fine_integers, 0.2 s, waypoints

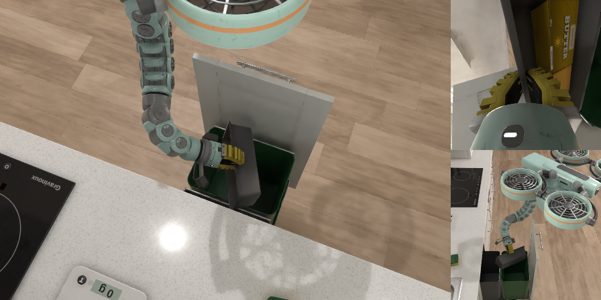R 155 326 697, -78 39 -50, 49 -13 -86, 2. Camera 325 708 1775, -13 -36 -92, -92 40 -3
15533,32574,69704,-17702,-12239,5994,205

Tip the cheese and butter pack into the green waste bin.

15407,31946,69603,-17408,-11689,6178,0
